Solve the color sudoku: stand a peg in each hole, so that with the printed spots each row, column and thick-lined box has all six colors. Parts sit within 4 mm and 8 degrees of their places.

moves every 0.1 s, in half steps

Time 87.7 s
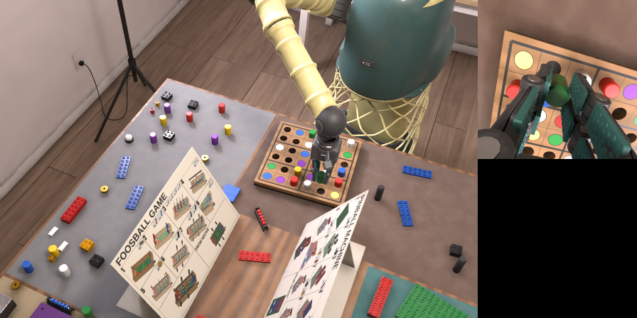C549 R563817509500600501406499535022e517715611

R516526494
hold
R500502502
hold
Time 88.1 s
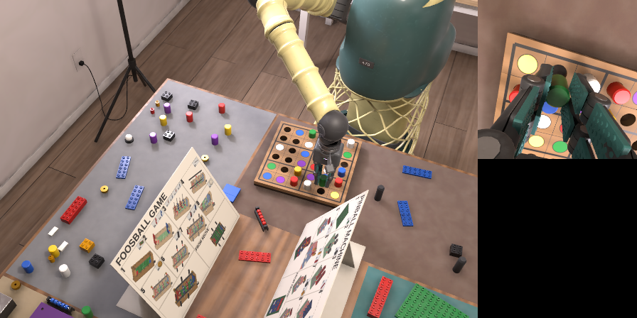C549 R564819508500600501406500535022e518717610

R500500500
hold
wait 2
R498500502
hold
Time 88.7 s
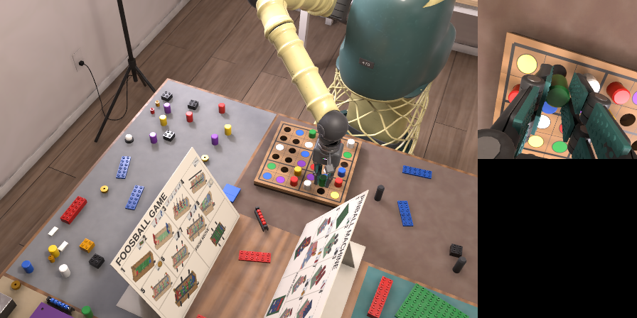C549 R564819508500600501406500535022e518717610

R500500500
hold
hold
R500512498
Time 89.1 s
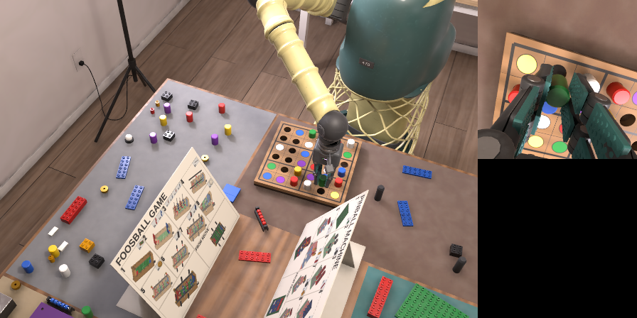C549 R564820508500600501406500535022e518717610

R500524496
R500530496
R500528498e496516494
R502522500e494516496
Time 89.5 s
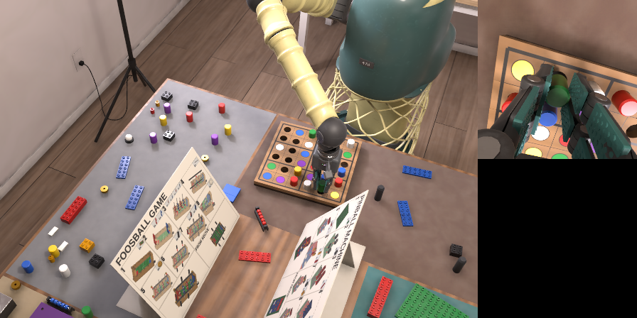C549 R564826508500600501406500535022e518720608

R500518500
R500516500
R502516500
R502514500
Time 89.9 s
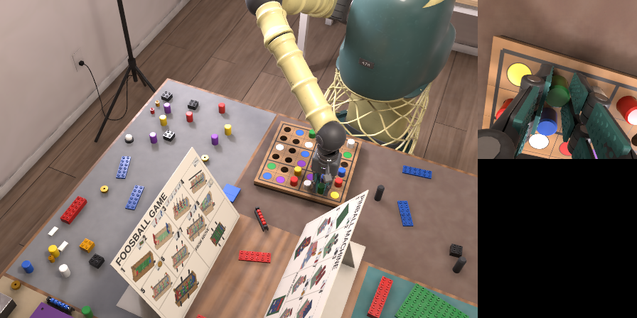C549 R564830508500600501406500535022e518722606

R500512500
hold
R500502500
hold
hold
